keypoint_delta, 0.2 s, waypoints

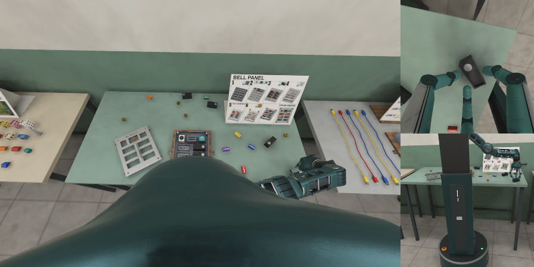R 509 769 180, 0 100 0, -37 0 -93, 43, tips 0 -24 153, 37 21 153, -20 12 153. Base. Head -7 62. Camera 1664, 0 88 47, 100 0 0

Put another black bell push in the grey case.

R501511498502499505499499497t500501500i500500500m500500500 B500500500
